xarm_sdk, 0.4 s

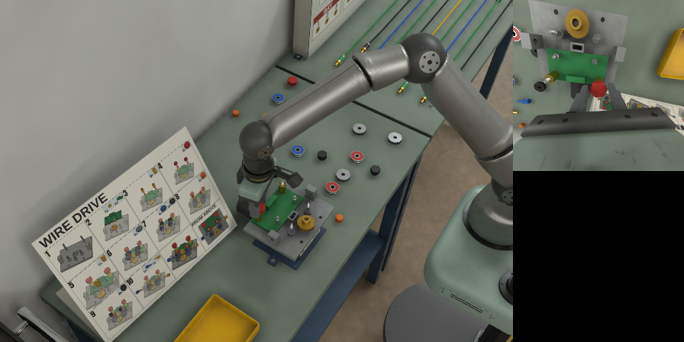R 505 348 147, 0 0 -100, -22 98 0, 37. Base. Camera 43 991 1249, 37 -51 -78, -82 -58 -1
arm.set_servo_cartesian([505.2, 348.1, 147.5, -180.0, 0.2, -167.4])
arm.set_gripper_position(287)
base.move(0.0, 0.0, 0.0)

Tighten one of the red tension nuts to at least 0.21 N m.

arm.set_servo_cartesian([505.0, 348.0, 147.3, -180.0, 0.1, -146.5])
arm.set_gripper_position(0)
base.move(0.0, 0.2, 0.0)
